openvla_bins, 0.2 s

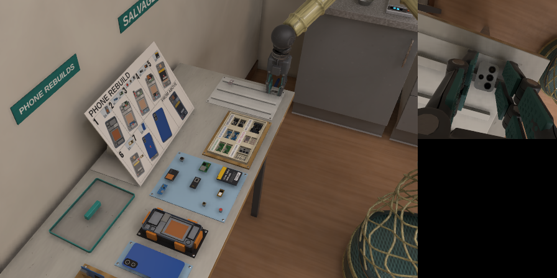R 265 -205 1664, -1 71 71, 93 26 -25, 35. Base. Camera 1904, 0 -71 -70

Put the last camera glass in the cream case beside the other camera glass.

128 128 129 128 128 128 51 128 128 128
